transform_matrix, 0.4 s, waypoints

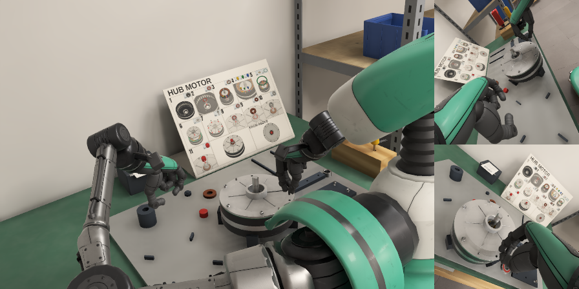R 398 -41 146, 4 0 -100, 99 -10 4, 0, tips 15 39 124, 24 53 125, 6 55 125, -10 41 62, -21 40 57. L 485 237 191, -1 0 -100, -31 95 0, 16, tips 17 -25 106, 17 -69 108, 6 -44 74, -10 -40 66, -21 -39 60. Base. Camera -269 554 742, 76 -46 -46, -56 -83 -9
right matrix: 0.096 0.995 0.036 0.398 0.995 -0.096 -0.003 -0.041 0.000 0.036 -0.999 0.146; gripper: 0.000; thumb: 0.015 0.039 0.124; index: 0.024 0.053 0.125; middle: 0.006 0.055 0.125; ring: -0.010 0.041 0.062; little: -0.021 0.040 0.057
left matrix: -0.952 -0.305 -0.006 0.485 -0.305 0.952 -0.002 0.237 0.006 0.000 -1.000 0.191; gripper: 0.016; thumb: 0.017 -0.025 0.106; index: 0.017 -0.069 0.108; middle: 0.006 -0.044 0.074; ring: -0.010 -0.040 0.066; little: -0.021 -0.039 0.060
base: 0.000 0.000 0.000

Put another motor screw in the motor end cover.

right matrix: 0.097 0.995 0.036 0.398 0.995 -0.097 -0.004 -0.041 0.000 0.036 -0.999 0.138; thumb: 0.015 0.042 0.124; index: 0.023 0.052 0.125; middle: 0.006 0.053 0.125; little: -0.021 0.039 0.057
left matrix: -0.952 -0.305 -0.006 0.485 -0.305 0.952 -0.003 0.236 0.006 -0.001 -1.000 0.191
